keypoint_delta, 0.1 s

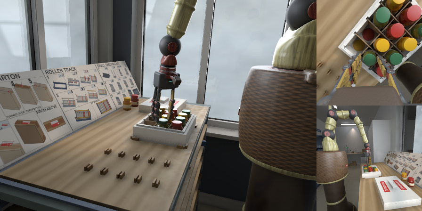R 34 277 896, -4 100 8, 89 0 47, 52. Base. Camera 395, 1 26 97, 100 -6 0

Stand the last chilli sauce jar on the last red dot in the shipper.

R497473515500501499500501499 B500500500
